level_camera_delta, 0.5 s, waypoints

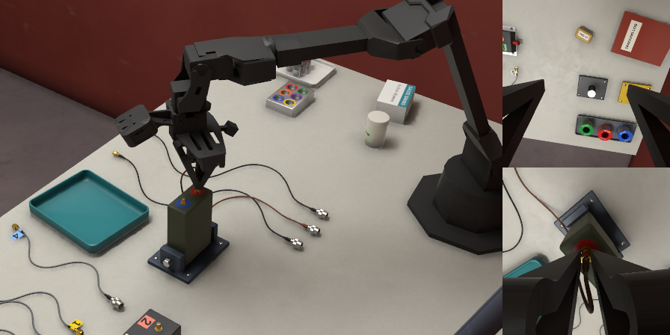R -35 777 987, 1 100 1, 38 1 -93, 7. L -300 615 437, 6 100 4, -48 7 -88, 66. Camera 1734, 4 60 80, 100 -6 0

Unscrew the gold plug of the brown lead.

R502500498497380498493 L500500500
